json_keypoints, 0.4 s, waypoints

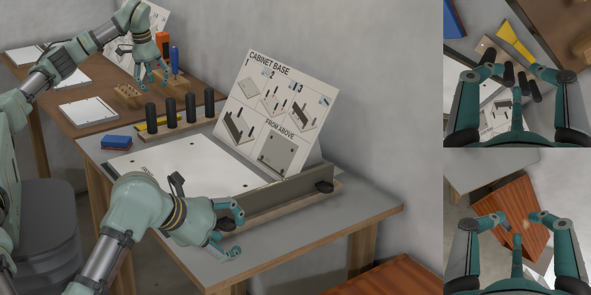R 503 -358 206, 71 28 -65, 62 -69 38, 46, tips 0 -31 147, 26 16 146, -26 15 146. L 513 569 160, 15 4 -99, -2 100 4, 50, tips 0 33 147, 28 -16 146, -28 -16 146. Base. Camera 270 -1214 858, 22 86 -47, 96 -27 -3
{"right": {"points": [417.6, -392.2, 283.9, 482.3, -335.6, 194.0, 523.0, -380.6, 219.0], "thumb": [0.0, -31.4, 146.7], "index": [26.2, 15.6, 146.3], "middle": [-26.3, 15.4, 146.3]}, "left": {"points": [495.2, 563.6, 278.8, 512.0, 603.6, 161.6, 513.2, 533.6, 158.8], "thumb": [0.0, 33.4, 147.1], "index": [28.4, -16.5, 146.4], "middle": [-28.4, -16.4, 146.4]}, "base": [0.0, 0.0, 0.000]}

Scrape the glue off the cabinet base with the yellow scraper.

{"right": {"points": [417.5, -392.3, 284.5, 482.3, -335.6, 194.6, 523.2, -380.9, 219.8], "index": [26.5, 15.9, 146.4], "middle": [-26.6, 15.7, 146.4]}, "left": {"points": [527.8, 582.4, 248.3, 519.2, 617.0, 128.5, 537.3, 549.2, 128.1], "index": [28.7, -17.0, 147.0], "middle": [-28.7, -17.0, 147.0]}, "base": [-0.1, 0.1, 0.000]}
